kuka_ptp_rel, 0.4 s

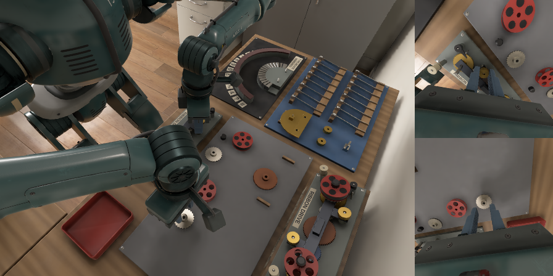R joints 113 36 -114 98 -73 78 -124, 472 -165 56, 0 0 -100, -1 -100 0, 27. L joints 95 24 -92 114 94 -89 125, 365 40 38, 0 0 -100, 59 -80 0, 20. Torso joints 260. Base. Camera 604 -290 550, -31 49 -81, 82 57 2

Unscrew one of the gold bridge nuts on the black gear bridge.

R: PTP_REL {A1 -0.35, A2 -0.03, A3 -0.22, A4 0.08, A5 -0.33, A6 -0.43, A7 0.11}
L: PTP_REL {A1 -0.20, A2 0.07, A3 -0.51, A4 0.05, A5 -0.30, A6 0.51, A7 24.56}
L: GRIP(35.0)
SET_torso({t1 3.9})
